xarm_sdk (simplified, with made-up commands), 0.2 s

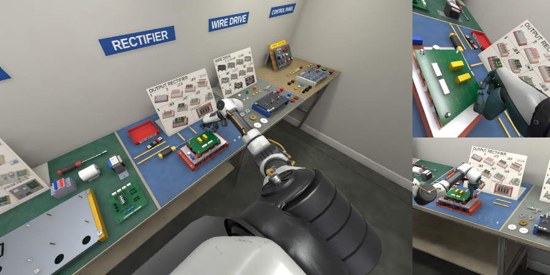R 509 -444 80, 6 4 -100, 83 56 7, 7, tips 18 31 105, 19 61 108, 6 44 69, -10 41 61, -22 40 56. Base. Head -39 48. Camera 52 -56 698, 52 -42 -75, -63 -77 0
arm.set_servo_cartesian([509.4, -443.9, 80.3, 175.8, -0.1, 124.0])
arm.set_gripper_position(62)
arm.move_thumb(18.2, 30.5, 105.4)
arm.move_index(18.7, 61.4, 108.0)
arm.move_middle(6.1, 43.6, 69.3)
arm.move_ring(-9.6, 41.2, 61.2)
arm.move_little(-21.8, 40.4, 55.7)
base.move(0.0, 0.0, 0.0)
head.move(-39.3, 48.0)

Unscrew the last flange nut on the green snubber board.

arm.set_servo_cartesian([508.6, -443.6, 81.1, 175.6, 0.2, 103.0])
arm.set_gripper_position(55)
arm.move_thumb(17.1, 31.7, 106.3)
arm.move_index(17.7, 62.4, 108.0)
arm.move_middle(6.1, 43.6, 73.0)
arm.move_ring(-9.6, 41.2, 63.1)
arm.move_little(-20.8, 39.4, 58.6)
base.move(-0.1, 0.0, 0.0)
